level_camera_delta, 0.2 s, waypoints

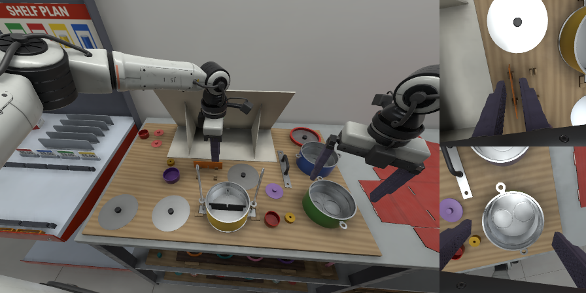R 313 390 253, 0 100 0, 89 0 -45, 128. L -13 441 402, 0 100 -1, -7 -1 -100, 22. Base. Head 13 45. Camera 531, 0 71 71, 100 0 0

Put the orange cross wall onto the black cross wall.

R500500500500499500500 L500502503501499500500 B500500500
